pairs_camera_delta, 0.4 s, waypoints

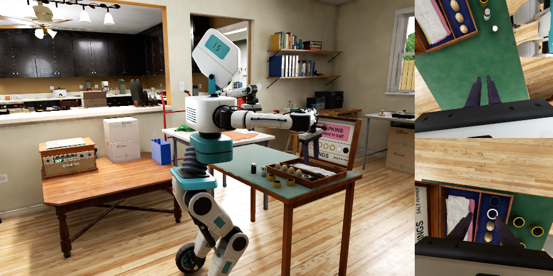R 568 120 1520, 16 94 29, -84 28 -47, 68. L 289 -59 1841, 2 98 21, -94 10 -33, 16. Base. Camera 578, -2 -98 -21

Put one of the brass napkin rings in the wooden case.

R: position x=-118 y=+40 z=-41 rotation rx=-4.6 ry=-1.9 rz=+7.6 | L: position x=+0 y=+0 z=+0 rotation rx=+0.0 ry=-0.1 rz=-0.1
